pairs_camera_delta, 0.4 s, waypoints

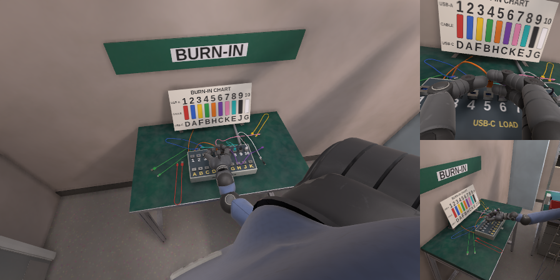R 36 45 1067, -12 -52 85, 99 -16 4, 1, tips 0 -15 160, 15 3 160, -15 14 161. Base. Head -35 50. Camera 953, 0 -64 -77

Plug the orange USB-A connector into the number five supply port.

position x=+3 y=+7 z=-2 rotation rx=-2.4 ry=-3.4 rz=-1.9 grip=-1 thumb thumb_x=+0 thumb_y=+7 thumb_z=-4 index index_x=+0 index_y=-3 index_z=-1 middle middle_x=+0 middle_y=-6 middle_z=-3 | base forward=+0 left=+0 turn_left=+0.0 | head pan=+0.1 tilt=-0.1
